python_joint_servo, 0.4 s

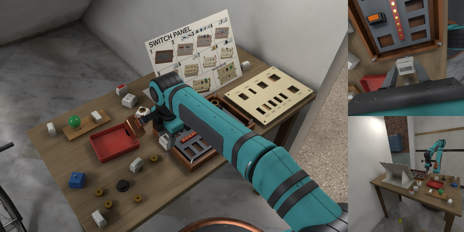R joints 18 -24 124 1 79 -95, 395 -108 921, 0 1 -100, -97 24 0, 43. Base. Camera -13 387 1710, 42 -55 -72, -78 -62 2
arm.servo_j([0.321, -0.412, 2.170, 0.010, 1.382, -1.654])
arm.gripper.move(0.043)
base.move(0.000, 0.000, 0.000)

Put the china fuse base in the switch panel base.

arm.servo_j([0.470, -0.307, 2.134, 0.003, 1.315, -1.816])
arm.gripper.move(0.034)
